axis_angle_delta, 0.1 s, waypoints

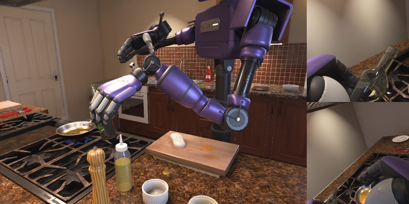R 624 42 468, 26 77 -58, 94 -35 -3, 168, tips 26 -19 216, 37 182 218, 7 183 219, -22 184 213, -49 181 180. L 834 334 186, 36 -20 -91, -81 -54 -20, 55, tips 27 -42 218, 37 -122 220, 7 -123 220, -22 -118 213, -48 -119 191. Camera 794 1336 504, -20 -95 -25, -98 21 -3

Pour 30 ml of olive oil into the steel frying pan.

right position: 0.0 0.0 -0.1; rotation: 0.33 0.00 0.94 0.2; thumb: 0.0 0.0 0.0
left position: 7.2 -4.6 0.0; rotation: 0.99 0.13 0.02 7.5; gripper: 4.1; thumb: 0.3 -3.7 -1.0; index: -0.1 2.2 -0.5; middle: 0.1 1.2 -0.4; ring: 0.0 0.4 -0.1; little: 0.0 0.0 0.0
